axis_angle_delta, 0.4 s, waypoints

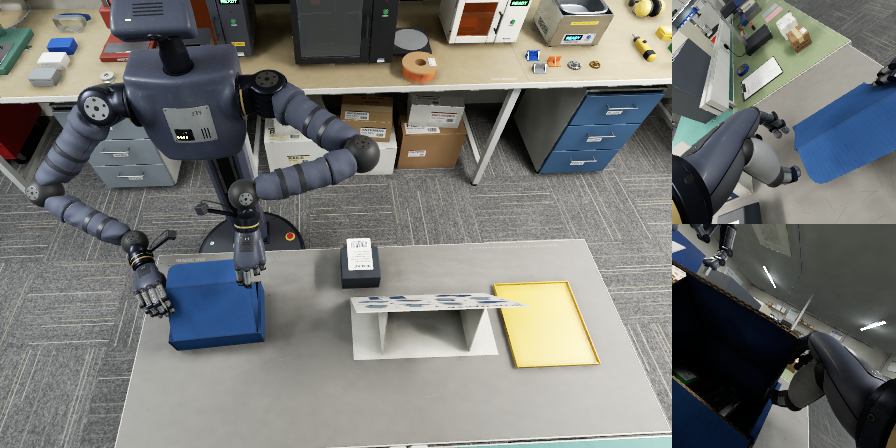R 539 -98 129, 65 37 -67, 64 21 74, 50, tips 14 15 124, 21 81 126, 4 79 125, -13 75 121, -28 76 109. L 504 130 237, -6 -8 -100, -100 0 6, 55, tips 15 -12 124, 24 -82 126, 7 -82 125, -10 -40 66, -22 -39 59. Base. Camera 1018 316 1186, -55 6 -83, 10 99 0

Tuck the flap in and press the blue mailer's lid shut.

right position: 0.0 0.0 -0.1; thumb: 0.1 0.0 0.0; index: 0.0 -0.2 0.0; middle: 0.0 0.1 0.0; ring: 0.0 0.0 0.0; little: 0.0 0.0 0.0
left position: -0.2 -8.6 -1.3; rotation: -0.02 0.72 0.69 0.4; thumb: 0.0 0.0 0.0; index: 0.0 0.0 0.0; ring: 0.0 -0.1 -0.1; little: 0.1 0.0 0.0
base: 0.0 0.0 0.0
